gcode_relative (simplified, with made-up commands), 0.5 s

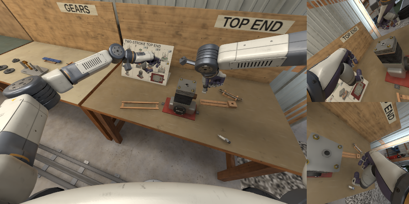R 521 -270 248, -16 -17 -97, 73 -68 0, 14, tips 17 27 106, 17 67 108, 7 43 74, -10 40 66, -21 39 60. L 671 -11 266, 18 -46 -87, -31 81 -50, 10, tips 18 -29 106, 18 -65 108, 6 -44 74, -10 -40 66, -21 -39 59. Base. Head 0 50. Camera 127 -1 632, 64 0 -77, 0 -100 0

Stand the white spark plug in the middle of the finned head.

T1 G91 G1 X-81.9 Y-70.7 Z-74.8 A-7.9 B7.5 C0.1 S13.7
T2 G91 G1 X0.3 Y-0.8 Z0.4 A0.0 B0.0 C0.0 S10.5
